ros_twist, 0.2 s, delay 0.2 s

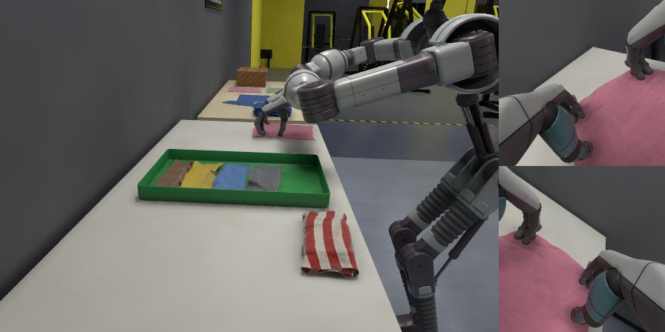R 659 -420 21, 0 0 -100, 100 1 0, 52, tips 21 22 154, 30 94 155, 6 94 155. L 669 -221 20, 0 0 -100, -100 6 0, 52, tips 21 -22 153, 30 -94 154, 6 -94 154. Base. Camera 637 1586 465, 7 -95 -32, -100 -8 2

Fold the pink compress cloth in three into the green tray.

right_twist: {linear: {x: -0.014, y: -0.001, z: 0.000}, angular: {x: 0.00, y: 0.00, z: 0.00}}
right_gripper: {position: 0.036}
right_thumb: {thumb_x: 0.003, thumb_y: 0.015, thumb_z: 0.000}
right_index: {index_x: 0.000, index_y: -0.018, index_z: 0.000}
right_middle: {middle_x: 0.000, middle_y: -0.017, middle_z: 0.000}
left_twist: {linear: {x: -0.015, y: -0.001, z: 0.000}, angular: {x: 0.00, y: 0.00, z: 0.00}}
left_gripper: {position: 0.039}
left_thumb: {thumb_x: -0.001, thumb_y: -0.007, thumb_z: 0.000}
left_index: {index_x: 0.000, index_y: 0.006, index_z: 0.000}
left_middle: {middle_x: 0.000, middle_y: 0.018, middle_z: -0.001}
cmd_vel: {linear: {x: 0.000, y: 0.000}, angular: {z: 0.00}}
